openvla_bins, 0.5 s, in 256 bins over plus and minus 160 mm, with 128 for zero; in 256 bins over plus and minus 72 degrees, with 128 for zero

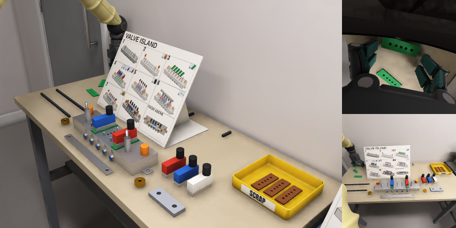R -232 -172 1569, -1 90 44, 53 38 -76, 94. Camera 570, 0 -89 -45

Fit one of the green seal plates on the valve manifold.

127 132 130 128 128 128 215
